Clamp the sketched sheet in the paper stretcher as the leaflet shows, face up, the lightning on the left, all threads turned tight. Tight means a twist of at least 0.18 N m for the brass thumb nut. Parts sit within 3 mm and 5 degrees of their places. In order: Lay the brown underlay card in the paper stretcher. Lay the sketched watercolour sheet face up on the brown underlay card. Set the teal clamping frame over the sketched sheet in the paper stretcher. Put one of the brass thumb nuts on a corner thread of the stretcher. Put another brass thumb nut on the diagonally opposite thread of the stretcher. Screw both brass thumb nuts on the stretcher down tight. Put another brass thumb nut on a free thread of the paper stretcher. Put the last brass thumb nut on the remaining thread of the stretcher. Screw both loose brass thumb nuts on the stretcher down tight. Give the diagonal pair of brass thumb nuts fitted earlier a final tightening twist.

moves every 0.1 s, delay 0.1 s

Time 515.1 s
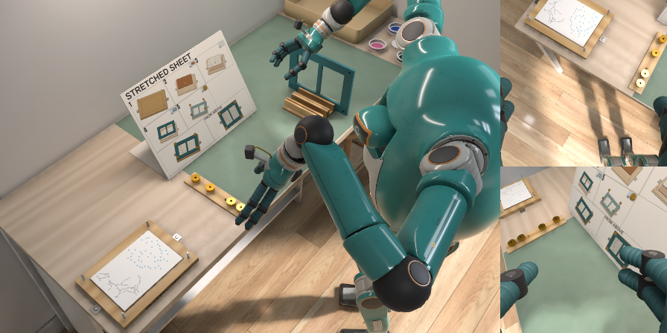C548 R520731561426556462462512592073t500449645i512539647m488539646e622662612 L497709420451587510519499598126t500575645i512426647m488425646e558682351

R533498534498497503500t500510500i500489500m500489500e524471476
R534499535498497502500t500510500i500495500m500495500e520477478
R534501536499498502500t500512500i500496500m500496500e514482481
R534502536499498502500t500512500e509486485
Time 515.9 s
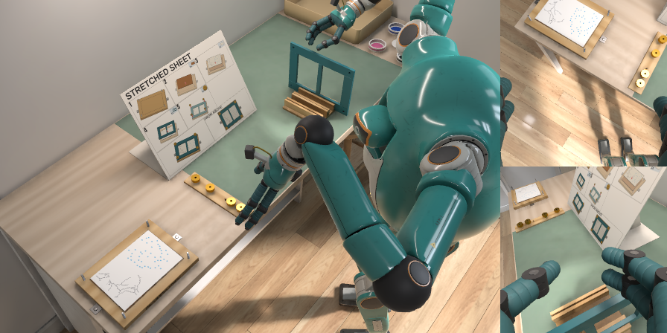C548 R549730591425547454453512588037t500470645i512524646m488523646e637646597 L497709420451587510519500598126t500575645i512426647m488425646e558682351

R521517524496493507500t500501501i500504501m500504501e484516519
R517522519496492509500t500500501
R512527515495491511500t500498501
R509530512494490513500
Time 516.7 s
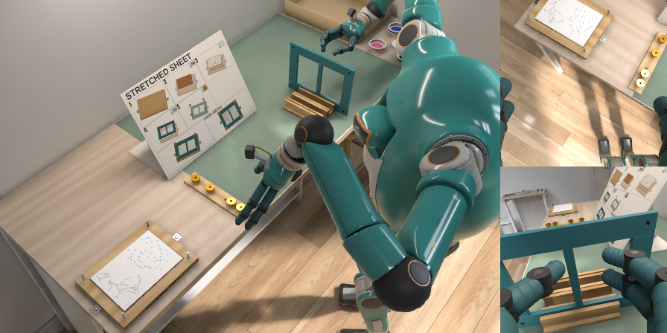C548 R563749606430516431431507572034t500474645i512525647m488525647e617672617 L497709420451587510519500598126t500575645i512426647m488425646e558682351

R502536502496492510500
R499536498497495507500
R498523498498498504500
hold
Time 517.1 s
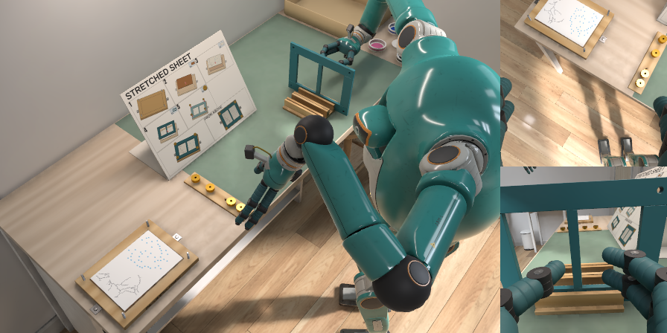C548 R564764607437501422422500563034t500474645i512525647m488525647e605696621 L497709420451587510519500598126t500575645i512426647m488425646e558682351

R500500500500500500500
hold
R499500498
R495500490
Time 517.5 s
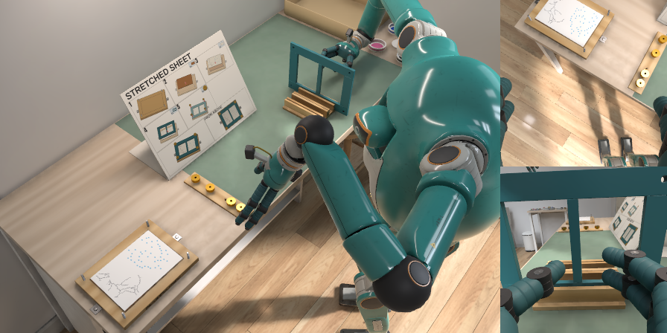C548 R564766607438500422422500562034t500474645i512525647m488525647e604699620 L497709420451587510519500598126t500575645i512426647m488425646e558682352

R492500481500501499500
R490501477
R490501477
R489501480
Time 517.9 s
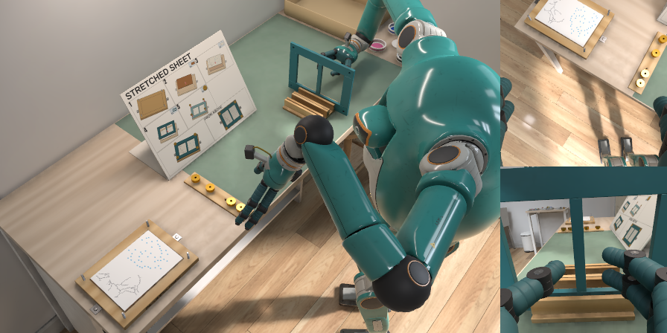C548 R561766600437500422422501563034t500474645i512525647m488525647e605696621 L497709420451587510519500598126t500575645i512426647m488425646e558682352

R489500484
R490500487
R492500490
R495500494
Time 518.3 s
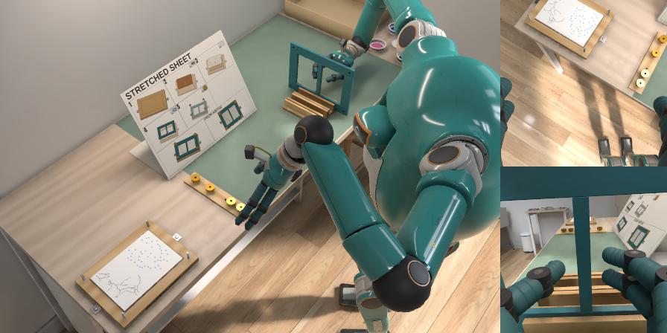C548 R556766593437500422422500563034t500474645i512525647m488525647e604694620 L497709420451587510519500598126t500575645i512426647m488425646e558682352

R498500498
hold
Rt500504500i500496500m500496500
Rt500505500i500495500m500495500
Rt500505500i500495500m500495500
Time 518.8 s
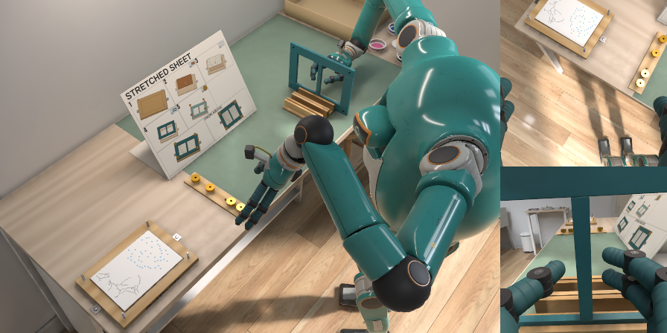C548 R555766591437500422422500563033t500475645i512525647m488524647e604694620 L497709420451587510519500598126t500575645i512426647m488425646e558682352

Rt500505500i500495500m500495500
Rt500505500i500495500m500495500
Rt500505500i500495500m500495500
Rt500505500i500495500m500495500
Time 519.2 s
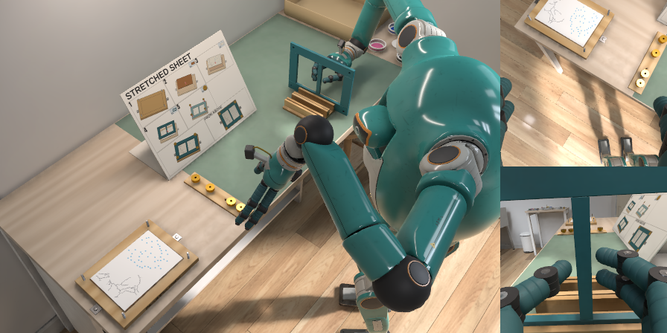C548 R555766591437500422422500563020t500481645i512519647m488518647e604694620 L497709420451587510519500598126t500575645i512426647m488425646e558682352

Rt500505500i500495500m500495500
Rt500505500i500495500m500495500
Rt500501500i500499500m500499500
Rt500511495i500491496m500491496
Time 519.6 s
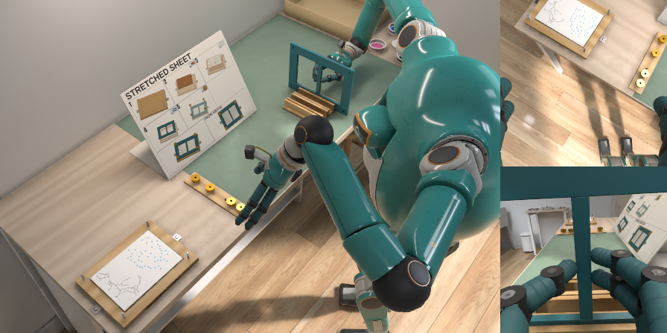C548 R555766591437500422422500563011t500486646i512514647m488514647e604694620 L497709420451587510519500598126t500575645i512426647m488425646e558682352

Rt500522488i500482492m500482492
Rt500530482i500476488m500476488
hold
hold
R500491500
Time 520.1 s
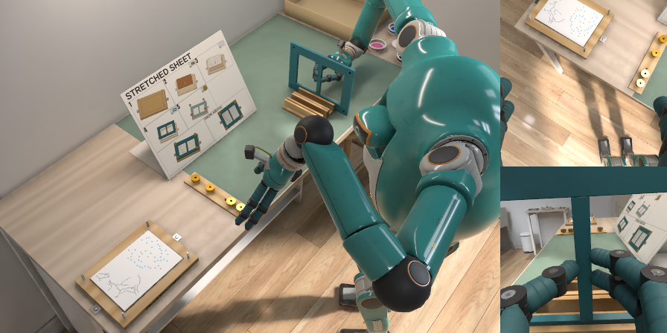C548 R555766591437500422422500563008t500488645i512513646m488512646e604694620 L497709420451587510519500598126t500575645i512426647m488425646e558682352

R500481500500501500500
R498473499501501499500
R495472498501502498500
R491472497502504497500
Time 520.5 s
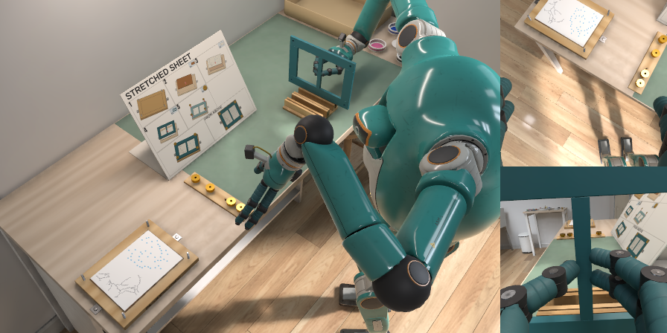C548 R554758591436502423423501564008t500488644i512513646m488513646e607687620 L497709420451587510519500598126t500575645i512426647m488425646e558682352

R487473496503506495500
R481476494504508492500
R476480492504510490500
R473482492505511489500
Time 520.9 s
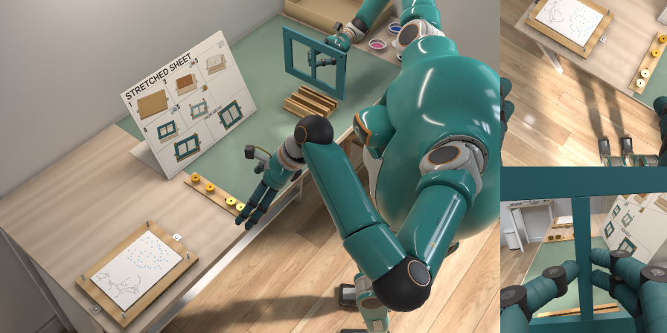C548 R549749589430510429429503570007t500488644i512513646m488513646e615673617 L497709420451587510519500598126t500575645i512426647m488425646e558682352

R472483492506512489500e523479489
R471483491506513488500
R471483490506513488500
R472484490506513488500
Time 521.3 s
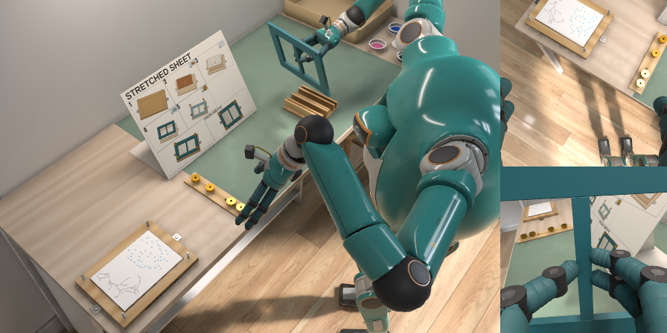C548 R536742585422528444443508582007t500488644i512513646m488513646e624664613 L497709420451587510519500598126t500575645i512426647m488425646e558682352

R471483490506513488500
R471484490506512489500
R471484490506512489500
R470484491505513488500
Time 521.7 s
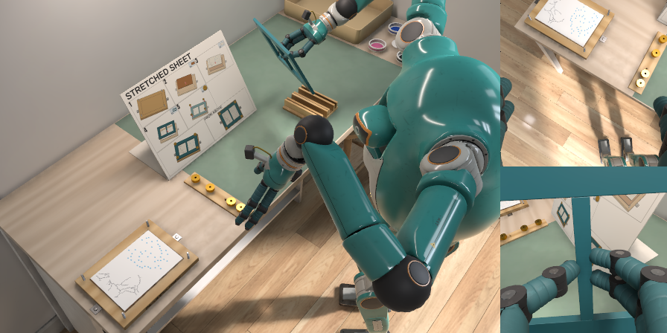C548 R522735581420549464463507593007t500488644i512513646m488513646e628661611 L497709420451587510519500598126t500575645i512426647m488425646e558682352

R471484490505513488500
R474487485506512488500
R477490480505510488500
R483497474504509487500
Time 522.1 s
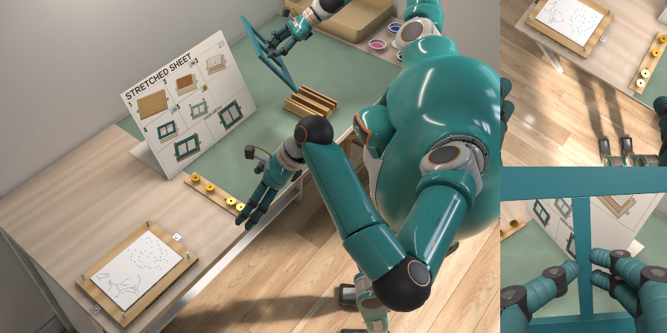C548 R511730577425563481479505598007t500488644i512513646m488513646e619663613 L497709420451587510519500598126t500575645i512426647m488425646e558682352

R489503468504508487500
R494508461503507487500
R498512456502506487500
R500514453502505487500
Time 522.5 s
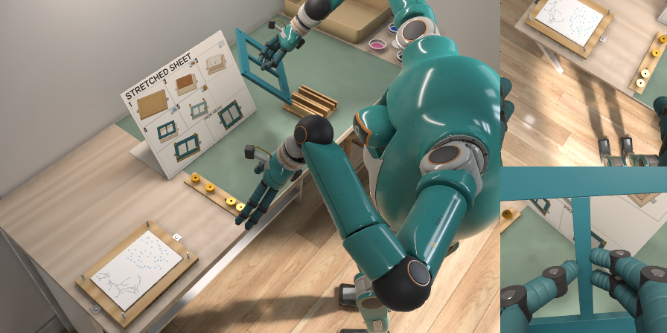C548 R506732561439579494493502600007t500488644i512513646m488513646e598675617 L497709420451587510519500598126t500575645i512426647m488425646e558682352

R501514455502505488500t500527484i500476488m500476488
R501509472502503492500
R500503491
R501500500
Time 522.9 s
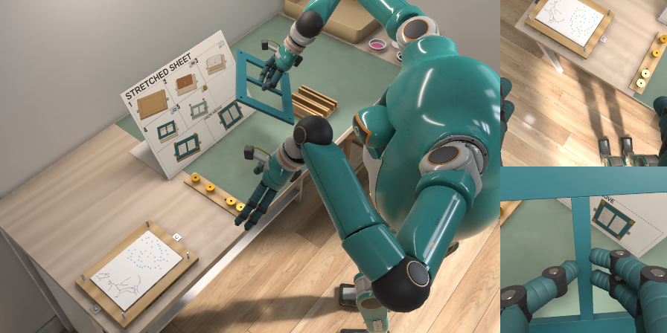C548 R506736546450587500499499600007t500488644i512513646m488513646e573685611 L497709420451587510519500598126t500575645i512426647m488425646e558682352

hold
hold
hold
R499500500
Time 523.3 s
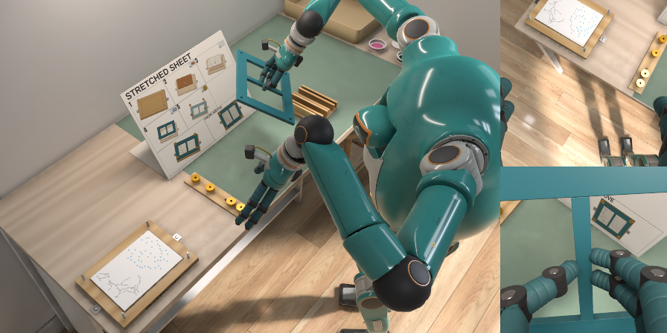C548 R507736546450587500499499600007t500488644i512513646m488513646e573685611 L497709420451587510519500598126t500575645i512426647m488425646e558682352

hold
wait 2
B501501500
B504504500
B508508500
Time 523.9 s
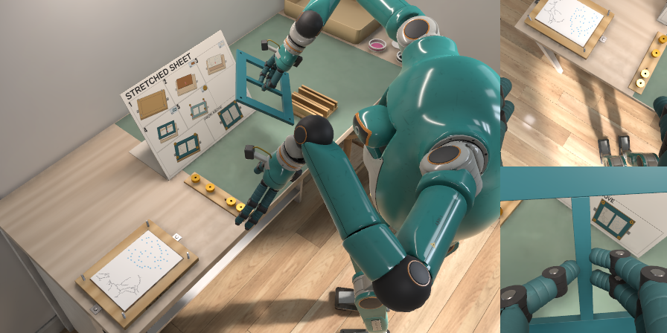C548 R506736546450587500498499600007t500488644i512513646m488513646e573685611 L497709420451587510519500598126t500575645i512426647m488425646e558682351

B512513500
B515518499
B519522499
B523525499
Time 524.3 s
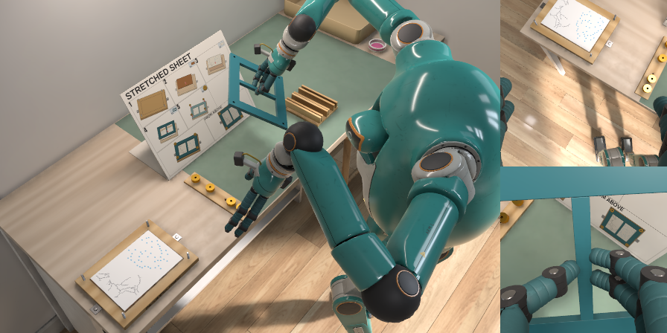C548 R500737540450587500499499600007t500488644i512513646m488513646e568685606 L491709414451587510519500598126t500575645i512426647m488425646e553682347

B526528500
B528530500
B530533499
B532535499
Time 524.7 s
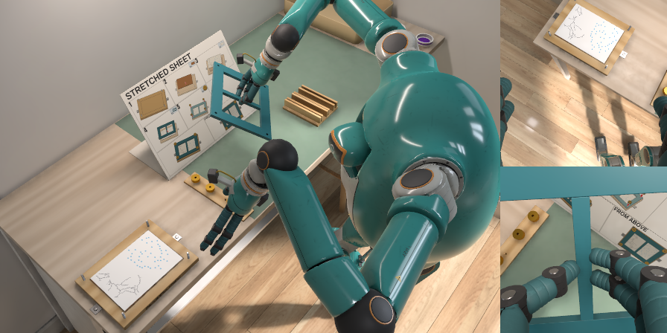C548 R488736529450587500499499600007t500488644i512513646m488513646e556685595 L478709403451587510519500598126t500575645i512426647m488425646e541682336

B533537499
B534538499
B535538499
B534537499
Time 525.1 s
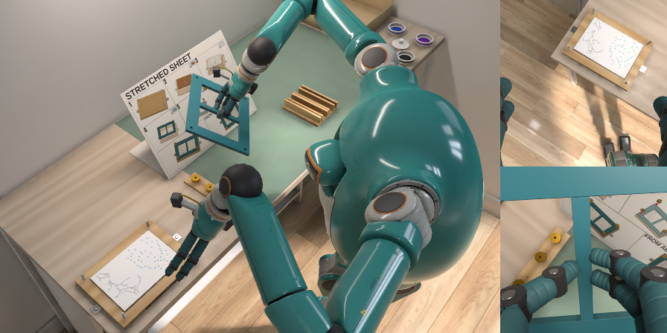C548 R472736514450587500499499600007t500488644i512513646m488513646e541685581 L462709388451587510520500598126t500575645i512426647m488425646e525682321

R500500500 B534537499
B533536499
B531534500
B528532500
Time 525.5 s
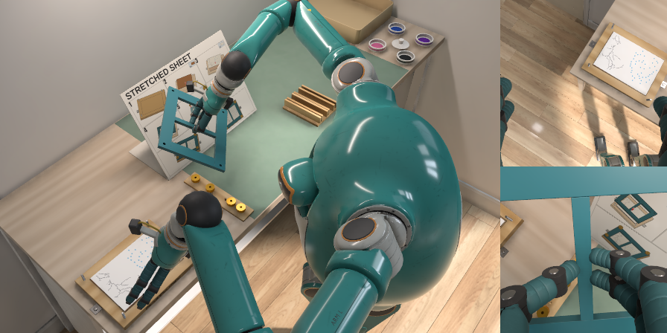C548 R456737500450587500499499600007t500488644i512513646m488513646e525685566 L446709374451587510520500598126t500575645i512426647m488425646e509682307

B526529499
B524526499
B521522500
B517519500
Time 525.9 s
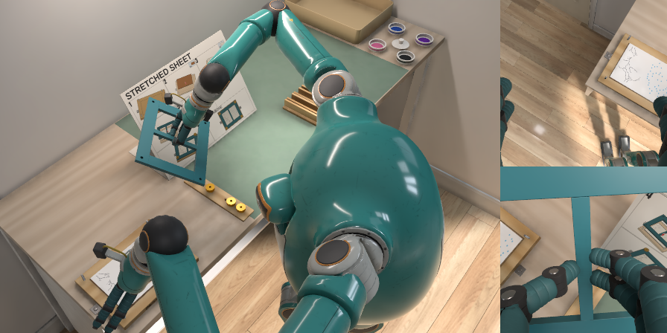C548 R444737489450587500499499600007t500488644i512513646m488513646e513685554 L434709363451587510520499598126t500575645i512426647m488425646e496682295

B513515499
B509510499
B505506500
hold
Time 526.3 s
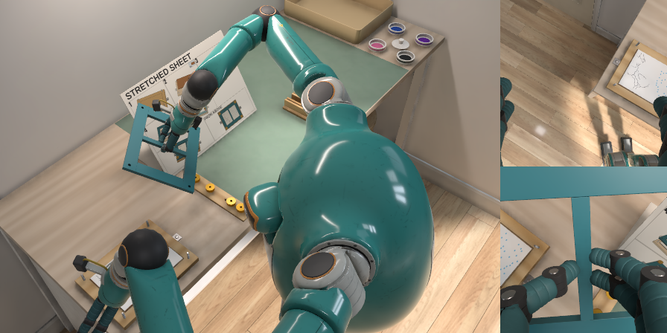C548 R439737484450587501500499600007t500488644i512513646m488513646e506685548 L428709358451587511520499598126t500575645i512426647m488425646e489682289

hold
hold
hold
hold
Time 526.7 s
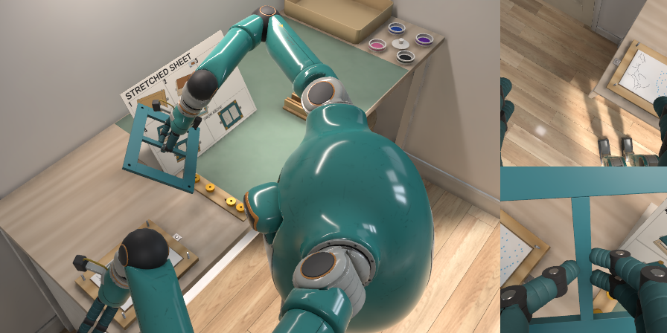C548 R439736484450587500500499600007t500488644i512513646m488513646e506685548 L428709358451587510520500598126t500575645i512426647m488425646e489682288

R494508482499506496500
R488516465497511492500
R485520456497513490500
R485520457497514490500t500527485m500475487
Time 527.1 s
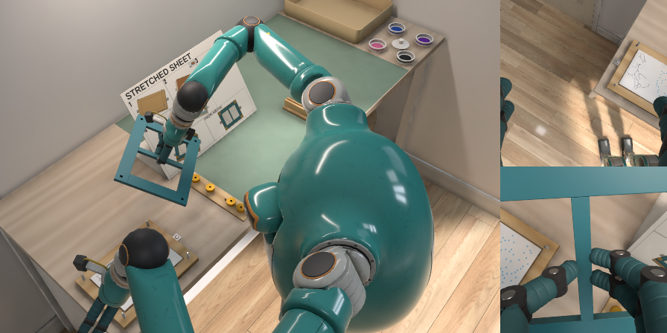C548 R436741474457590503510502599007t500488644i512513646m488513646e495689542 L428709357451587510520500598126t500575645i512426647m488425646e488682289

R487520457497513490500
R487520458497513490500
R487520459497513490500
R486520458497513490500
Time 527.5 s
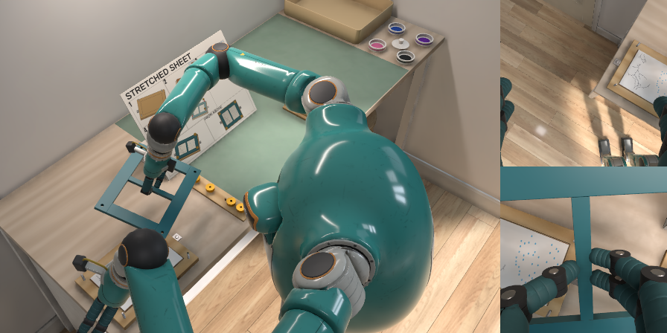C548 R430750456473596506530502595007t500488644i512513646m488512646e476697524 L428709357451587510520500598126t500575645i512426647m488425646e488682289

R486520458497513490500
R486520458497513491500
R486520460497513491500
R487520461497513491500
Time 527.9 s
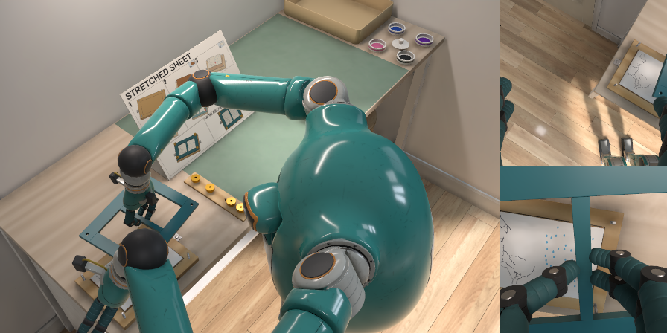C548 R425759438489599507549500587007t500488644i512513646m488512646e465703503 L428709357451587510520500598126t500575645i512426647m488425646e488682288

R488522464497511492500
R489524470497510494500
R492526479498507496500
R496525488499504497500
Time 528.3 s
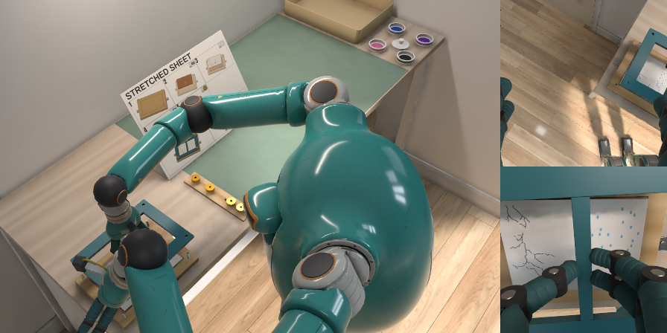C548 R420770423502600504562496578007t500488644i512513646m488512646e462708484 L428709357451587510520500598126t500575645i512426647m488425646e488682289

R498516495
hold
hold
hold
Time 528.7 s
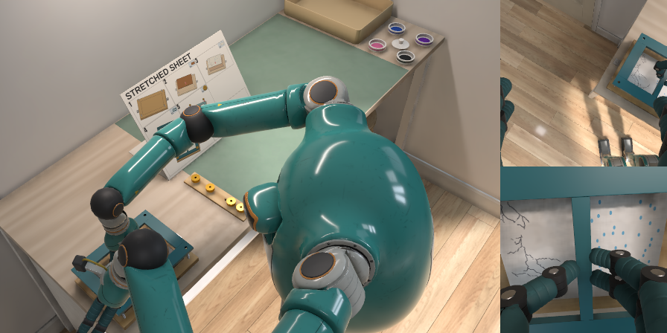C548 R419775421504600503563495577007t500488644i512513646m488512646e462712479 L428709357451587510520500598126t500575645i512426647m488425646e488682288

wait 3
R501499500
hold
hold
R500500500
hold
R500501499
R500504499
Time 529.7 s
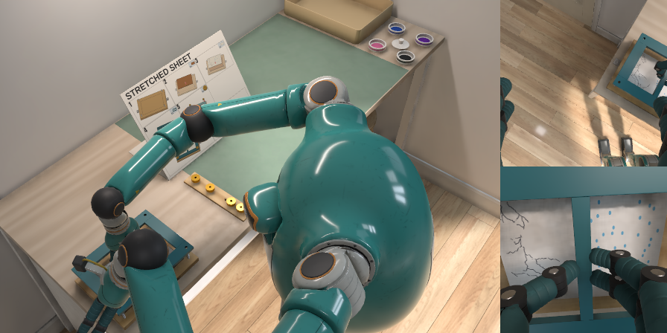C548 R420775421504600503563495577007t500488644i512513646m488512646e462712479 L428709357451587510520500598126t500575645i512426647m488425646e488682288

R501506499
R501506499
R500504499501500500500
R500502499
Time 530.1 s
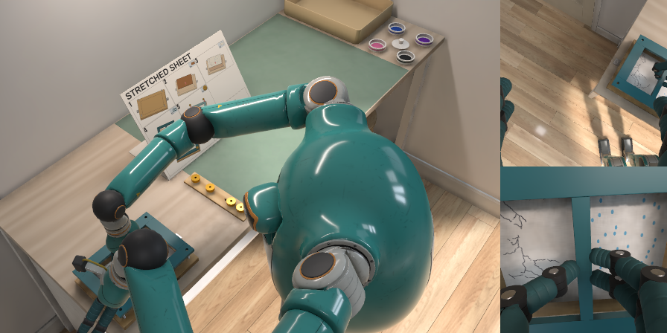C548 R420778421504600503563495577007t500488644i512513646m488512646e462713479 L428709357451587510520500598126t500575645i512426647m488425646e488682288

hold
hold
hold
R500501500
R500503500499499500500t500526486
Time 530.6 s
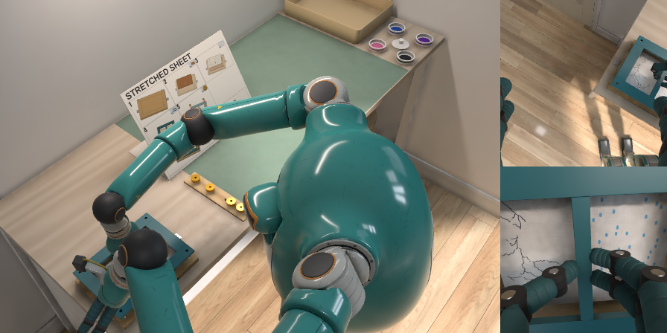C548 R420778420504600504563495577007t500488644i512513646m488512646e462713478 L428709357451587510520500598126t500575645i512426647m488425646e488682288

R501505500
R501505500
R500505500
R500506500
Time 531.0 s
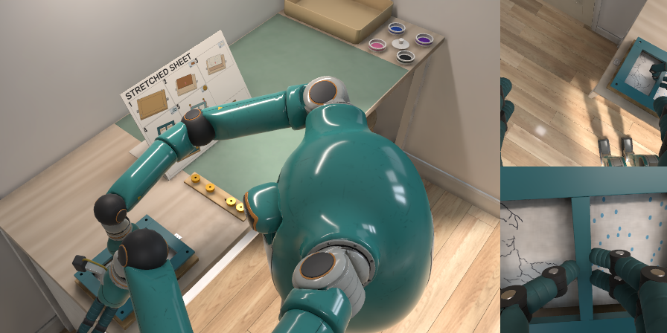C548 R420780420504600503563495578008t500488645i512513646m488512646e463714478 L428709357451587510520500598126t500575645i512426647m488425646e488682288

R500506500
R500505500
R500504500
R500505500
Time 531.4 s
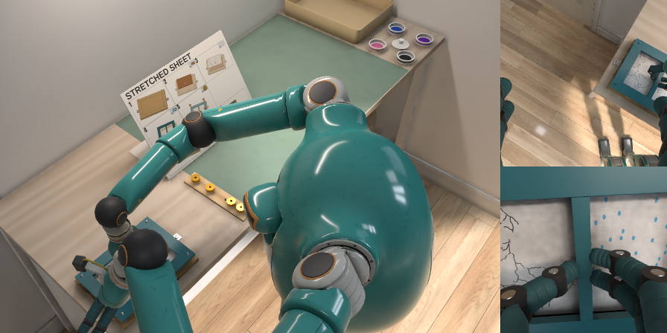C548 R420783420504600503563495578008t500488645i512512646m488512646e463715478 L428709357451587510520500598126t500575645i512426647m488425646e488682288

R500504500
hold
R500499500
hold
hold
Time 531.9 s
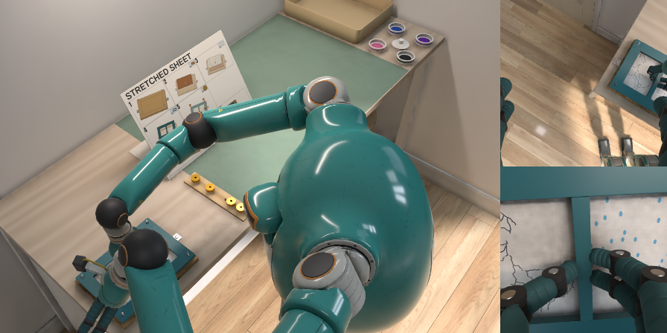C548 R420784420504600503563495578008t500488645i512513646m488512646e463716477 L428709357451587510520500598126t500575645i512426647m488425646e488682288

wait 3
R500499500
Rt500520490i500481491m500481490
R500498500t500507497i500493497m500493497
Rt500499500i500501500m500501500
Rt500498500i500502500m500502500
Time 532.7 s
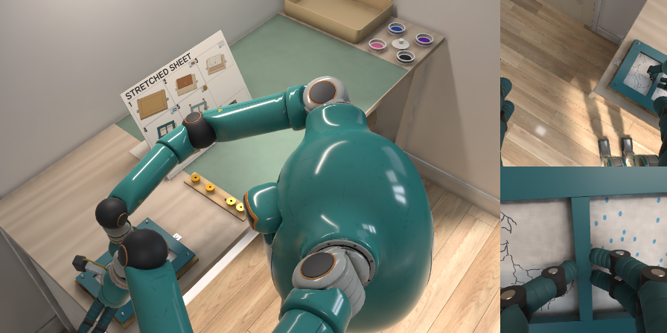C548 R420784420504600503563495578008t500487645i512513646m488513646e463716478 L428709357451587510520500598126t500575645i512426647m488425646e488682288

Rt500497500i500503500m500503500
Rt500497500i500504500m500504500
Rt500495500i500505500m500505500
hold
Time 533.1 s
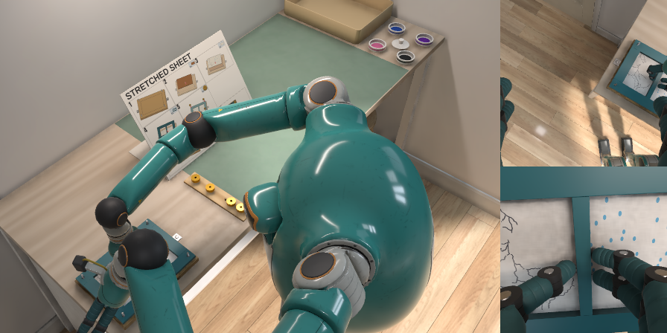C548 R420783420504600503563495578016t500483645i512517647m488517646e463716478 L428709357451587510520500598126t500575645i512426647m488425646e488682288

Rt500497500
hold
R501498500m500501500
R501488500t500499500
R500477502t500495500i500505500m500505500
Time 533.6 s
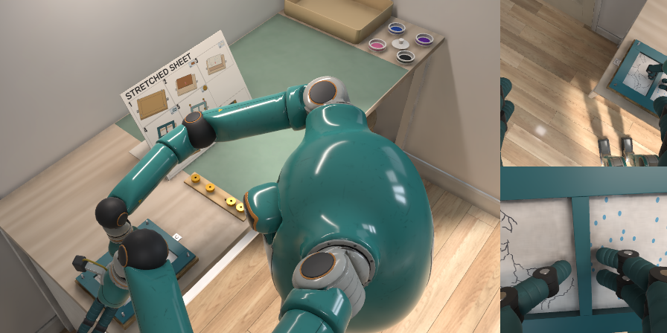C548 R420783420504600503563495578023t500480645i512520647m488519646e463716478 L428709357451587510520500598126t500575645i512426647m488425646e488682288

R502471507501497501500t500491500i500508500m500508500
R506470515502495503500
R509472524502492506500
R511476533502490508500
